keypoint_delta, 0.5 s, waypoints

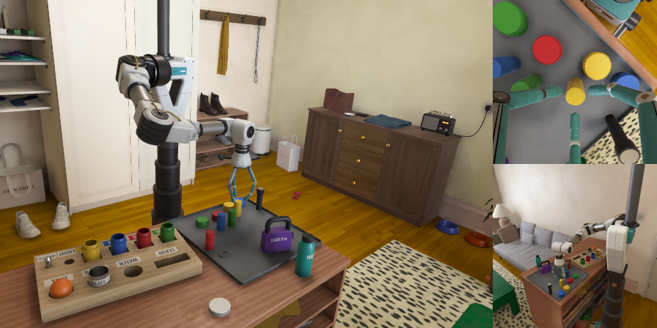R 16 649 1339, 0 100 0, 61 0 80, 44, tips 0 -28 199, 25 14 199, -25 14 199. Base. Camera 738, 3 35 94, 100 -8 0

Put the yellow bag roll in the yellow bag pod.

R500516500509499510491499488t500509500i495497500m507496500 B500500500
